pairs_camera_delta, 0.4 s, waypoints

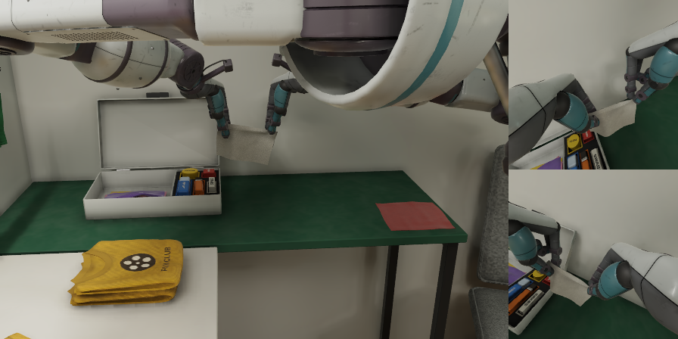R 44 -113 1249, -30 86 40, -17 -46 87, 0, tips 21 49 154, 25 67 156, 9 54 85. L -73 -104 1244, 29 83 47, -1 49 -87, 0, tips 20 -46 154, 25 -65 155, 9 -56 78. Base. Camera 519, -1 -94 -35

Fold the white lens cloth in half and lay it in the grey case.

R: position x=-1 y=+7 z=+2 rotation rx=-0.3 ry=-0.7 rz=-0.5 thumb thumb_x=+1 thumb_y=+7 thumb_z=-2 index index_x=+0 index_y=-7 index_z=-2 middle middle_x=+0 middle_y=+0 middle_z=+1 | L: position x=-2 y=+1 z=+0 rotation rx=-1.2 ry=+2.0 rz=+2.3 thumb thumb_x=+1 thumb_y=-11 thumb_z=-3 index index_x=+2 index_y=+11 index_z=-4 middle middle_x=+0 middle_y=+0 middle_z=+1 | base forward=+0 left=+0 turn_left=+0.0
